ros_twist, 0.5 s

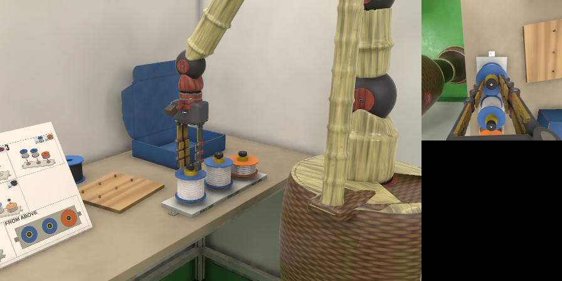R 464 168 136, 0 0 -100, 97 23 0, 40. Base. Camera -512 947 596, 72 -63 -30, -66 -76 1

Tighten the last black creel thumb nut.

twist: {linear: {x: 0.000, y: 0.000, z: 0.037}, angular: {x: 0.00, y: 0.00, z: 0.00}}
gripper: {position: 0.040}
cmd_vel: {linear: {x: 0.000, y: 0.000}, angular: {z: 0.000}}
